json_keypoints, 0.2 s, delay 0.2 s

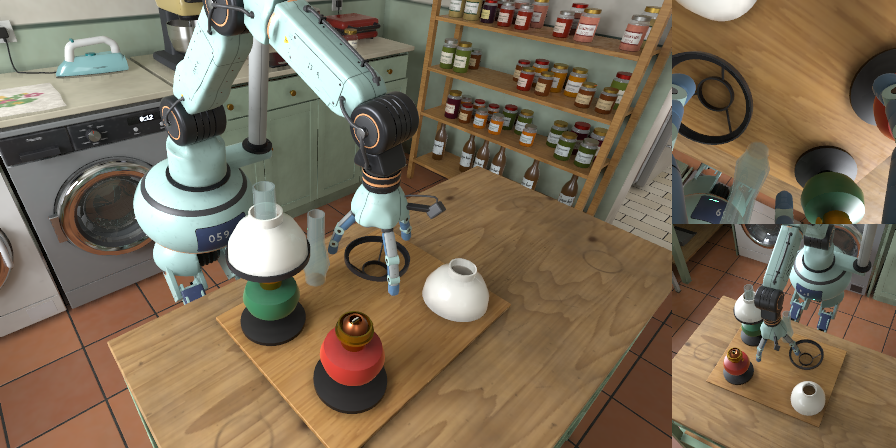R 542 71 159, 0 7 -100, 9 -99 -7, 142, tips 0 -82 147, 71 41 146, -71 41 146. Base. Camera 931 -365 633, -62 53 -58, 63 77 4
{"arm": {"points": [541.7, 62.6, 278.5, 535.1, 151.9, 164.7, 548.9, -9.1, 152.9], "thumb": [0.0, -81.8, 146.6], "index": [70.9, 40.8, 146.3], "middle": [-70.7, 41.0, 146.3]}, "base": [0.0, 0.0, 0.000]}

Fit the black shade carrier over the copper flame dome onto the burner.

{"arm": {"points": [476.5, 142.1, 243.0, 460.2, 224.6, 125.1, 493.7, 66.0, 121.1], "thumb": [0.0, -81.6, 146.7], "index": [71.2, 40.6, 146.1], "middle": [-71.0, 41.3, 146.2]}, "base": [0.1, 0.0, 0.000]}
